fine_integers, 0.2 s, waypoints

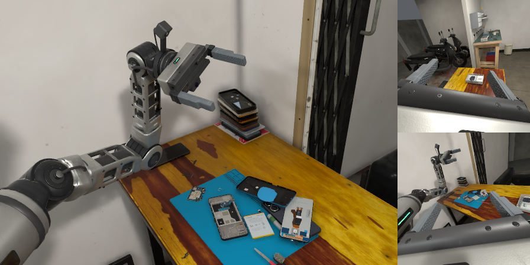R 401 -118 336, 2 100 -7, 100 -3 -6, 110. L 400 373 438, 92 -39 -7, -38 -83 -41, 110. Camera 513 -225 699, -24 82 -52, 97 23 -8
40092,-11790,33614,-13034,-12069,-11515,11000,40028,37337,43813,-20894,9154,-21284,11000

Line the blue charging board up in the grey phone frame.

40091,-11786,35513,-13039,-12056,-11517,11000,40025,37340,45614,-20903,9151,-21276,11000
